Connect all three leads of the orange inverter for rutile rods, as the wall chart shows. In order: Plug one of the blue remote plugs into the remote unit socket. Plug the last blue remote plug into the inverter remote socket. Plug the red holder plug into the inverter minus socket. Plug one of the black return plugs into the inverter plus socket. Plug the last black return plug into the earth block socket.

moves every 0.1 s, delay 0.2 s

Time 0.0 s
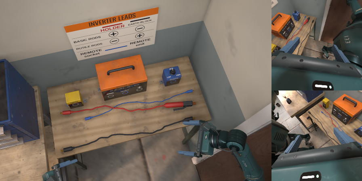C568 R550757305425564519524499597110e625778257 L453755268572558537538511408110e366781242

hold
R500498500 L500498500
R500493500e500493500 L500493500e500493500
R500486500e500486500 L500486500e500486500
R500479500e499481501 L500479500e500479500
R500474500e498478503 L500474500e500474500
R500475500e499477502 L500474500e500474500
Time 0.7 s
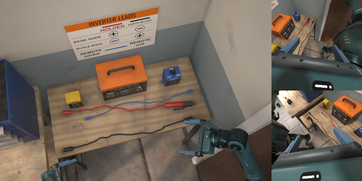C568 R550751304425564519524499597110e625773258 L453749268572558537538511408110e366776242

R500477500e500477500 L500476500e500476500
R500479500e501477499 L501479500e500478500
R500478500e500477499 L501478500e500478500
R500477500e500477500 L500477500e500477500
R500477500e500477500 L500477500e500478499
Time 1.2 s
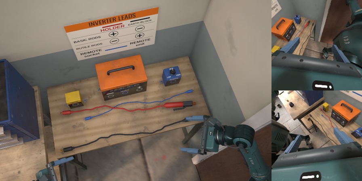C568 R550740305425564519524499597110e624763258 L453738268572558537538511408110e366765242

R500477500e500477500 L500478500e500477499
R500478500e500478500 L500478500e500478500
R500479500e501478499 L500479500e500479500
R500483500e502480496 L500483500e501483499
R500490500e502486496 L500490500e500490500
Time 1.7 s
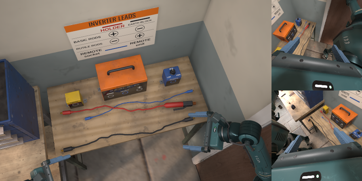C568 R550728305425564519524499597110e624751259 L453725268572558537538511408110e366753242

hold
R500500500
hold
L500499500
hold
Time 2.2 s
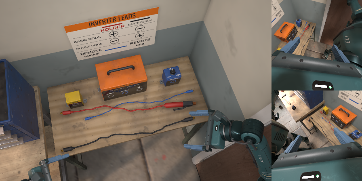C568 R550724305425564519524499597110e625745257 L453722269572558537538511408110e366748242

R498501503500499500460 L501502504500500500460
R492506509500498501460 L503507515499500500460
R484511517499497502460 L506514527499500500460
R478516526499495504500 L509522539499501499460
R475519531499494505500 L511530544499501499463
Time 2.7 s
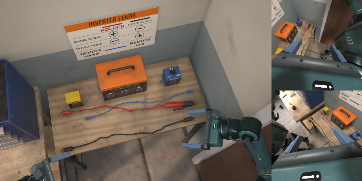C568 R547726307424563517522499598110e624745259 L454724272572558537538511408091e366749243

R475521533499494505500 L512535544498502498500
R476522532500494506460 L512537540498502497500
R477523532500494507460 L511540537499502496500
R479525531500495507465 L510542535500502495500
R481527531500496508500 L508545533500502493500
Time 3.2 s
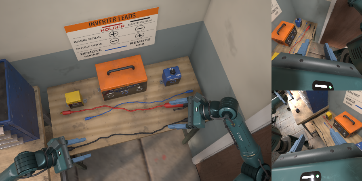C568 R535736323417556507510502599081e616752271 L460741294576557532535506407049e369760250

R484530530500497509500 L504546531500501492500
R486532528501497510500 L500547530501500490500
R489534525502499510500 L496546529503500488500
R492537523503501511500 L492545529506498487500
R496538520503503512500 L489544528508496487500
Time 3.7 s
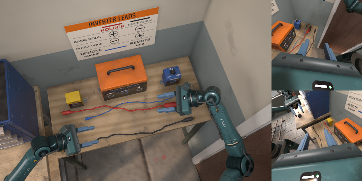C568 R526752339409542501502503600050e606763279 L462766311584544530533502406049e373777246

R501538517504506513500 L488542525511495487500
R505538514504509513500 L489539522513494488500
R508537510504511511500 L491535520514492488500
R510534507503512510500 L492531518513489489500
R510530505503514508500 L493528516511487489500
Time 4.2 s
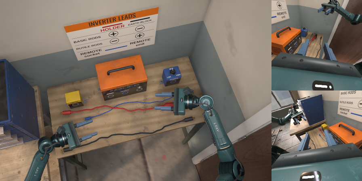C568 R526772349403520512512498599050e603780275 L457788324589517543542510410049e384798233

R510528503502515507500 L494524514509486490500
R509525502501515506500 L495520513507485490500
R508524502500515505500 L494517512504484491500
R507522502499515504500 L492514512502483491500
R506521501499515504500 L490512511499483490500
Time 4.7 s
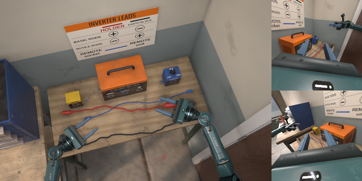C568 R531789351409505541540497591050e605795258 L453803333574490567568513428049e408817222

R505520502499516503500 L488510509497483490500e533509487
R504520502499516503500 L486507507496483490500e529506488
R504519503499516503500 L484505507496484489500e523505489
R503519503499516503500 L483504506495484489500e518504491
R503518503499516502500 L481502505495485489500e515502492
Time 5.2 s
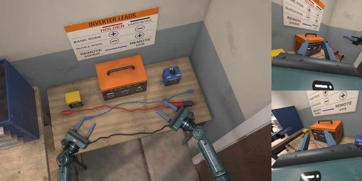C568 R534800352424501565565502576050e604802247 L446808337547483587588495452049e424821215

R503517501499516502500 L479500504495485488500e512501493
R504516501500516502500 L479499504496485487500e508501495
R504515501500516502500 L479499508496487487500e497500501
R504512500500516502500 L481499518494490488500e471495512
R505510500500516502500 L483502528493493492500e443486526
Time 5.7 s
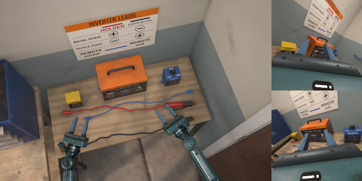C568 R536809353447499584584506553050e600807240 L435808340518484597593472478049e428822212

R505510500499516502500 L483510534492495503500e429476538
R505510499499516502500 L482515535491493511500e439473542
R506509500498516502500 L483515529491489512500e464479537
R506509500497515501500 L489510521494485511500e488490530
R506509501495515500500 L497506515495483509500e506499524
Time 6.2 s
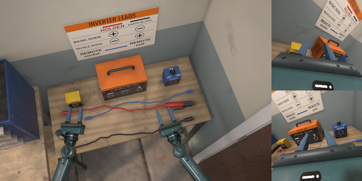C568 R539814353471499596595510529050e597810238 L427812355506496600596473493049e404814227

R505509502493515499500 L504503510494482506500e518506521
R504509502492514499500 L510503504492482503500
R504509502491513498500 L514503499491483502500
R503508503489512498500 L518503493490483501500
R503506503489512499500 L518504488489484499500
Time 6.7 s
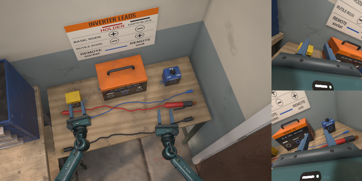C568 R542819354500512599599510499050e590813241 L429815361472508596595487529049e410815242

R504505503489512500500 L517505484488484498500
R504504503489512500500 L514505479488485497500
R504502502489511501500 L511505475488485495500
R503501501489511501500 L507507472489484494500
R503500501489512501500 L504508469490484494500
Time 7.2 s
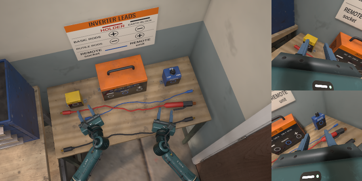C568 R543822355521532593597508476050e581815248 L437817351447530580582493557049e428819245

R503500500489512502500 L503509467490484494500
R503500500489512502500 L502508466491484493500
R502501499489512502500 L503508466491484493500
R501500499490511501500 L504507469492485494500
R501500499492509501500 L506506474493487495500
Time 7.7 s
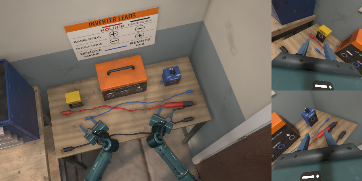C568 R545822355538550578589504454050e570815256 L439821333432549555561496579049e441821243

R501500499495507500500 L506504482495490496500
R501500500497505500500 L505502489496494497500
R500500500 L502501495e501499502
Le497500502
L500500500
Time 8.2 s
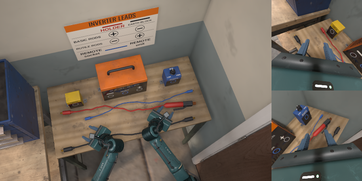C568 R545822355546557568583500444050e564813260 L442823325429558540549500587049e448821242

hold
hold
Le491499505
hold
hold
hold
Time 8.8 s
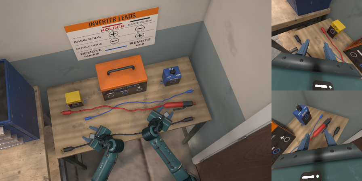C568 R545822355546557568583500444050e564813260 L442823324429558540549500587049e446821243

hold
B505497500
B516491500
B530483500
B542476500
B548472500
